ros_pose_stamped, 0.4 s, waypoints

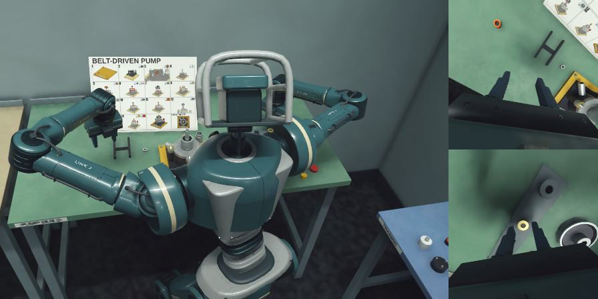R 383 -456 43, 0 0 -100, -91 -42 0, 35. L 481 213 162, 26 0 -97, 0 -100 0, 54. Base. Camera -550 465 1082, 59 -44 -68, -54 -84 7
right_pose: {position: {x: 0.3831, y: -0.4557, z: 0.0434}, orientation: {x: 0.843, y: -0.538, z: 0.002, w: 0.001}}
right_gripper: {position: 0.0353}
left_pose: {position: {x: 0.4810, y: 0.2128, z: 0.1619}, orientation: {x: -0.991, y: -0.001, z: -0.131, w: 0.002}}
left_gripper: {position: 0.0538}
base: {forward: 0.0000, left: 0.0000, turn_left: 0.000}

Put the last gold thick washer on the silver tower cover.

right_pose: {position: {x: 0.3835, y: -0.4553, z: 0.0256}, orientation: {x: 0.843, y: -0.538, z: 0.002, w: 0.001}}
left_pose: {position: {x: 0.4810, y: 0.2129, z: 0.1618}, orientation: {x: -0.991, y: -0.001, z: -0.131, w: 0.002}}
